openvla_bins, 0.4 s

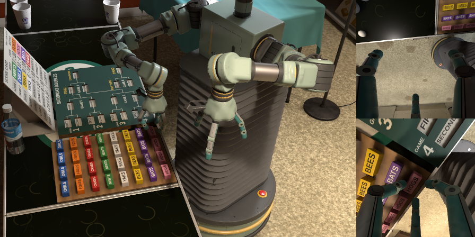R -95 28 1825, -5 78 63, 96 -13 24, 45, tips 0 -30 146, 26 15 147, -26 15 147. L 111 54 1348, -5 77 63, -65 -50 57, 142, tips 0 82 147, 71 -41 147, -71 -41 147. Base. Camera 1928, 5 -78 -63

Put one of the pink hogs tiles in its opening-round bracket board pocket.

126 140 137 128 128 128 57 128 132 129 122 125 128 134 124 128 128 128 128 128 128 128 255 128 128 128 128 128 128 128 128 128 128 128 128
